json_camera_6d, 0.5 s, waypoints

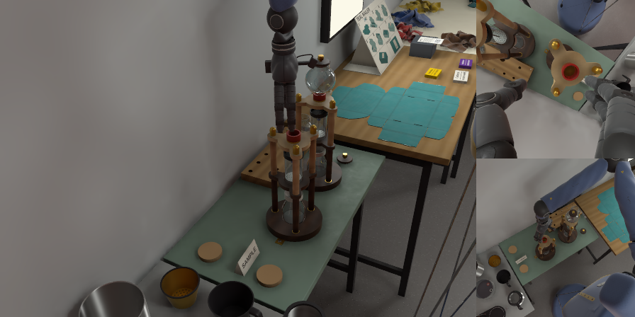R 133 -128 1256, 9 83 55, -10 56 -82, 110, tips 0 -66 177, 15 64 179, -15 69 178. Base. Camera 946, -7 -82 -56
{"arm": {"position": [0.133, -0.128, 1.256], "rotation": [0.990, -0.022, -0.136, -0.101, 0.561, -0.822], "gripper": 0.110, "thumb": [0.000, -0.066, 0.177], "index": [0.015, 0.064, 0.179], "middle": [-0.015, 0.069, 0.178]}, "base": [0.000, 0.000, 0.000]}

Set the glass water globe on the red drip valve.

{"arm": {"position": [0.074, -0.202, 1.422], "rotation": [0.991, -0.009, -0.136, -0.108, 0.563, -0.819], "gripper": 0.115, "thumb": [0.000, -0.069, 0.177], "index": [0.015, 0.068, 0.178], "middle": [-0.015, 0.068, 0.178]}, "base": [0.000, 0.000, 0.000]}
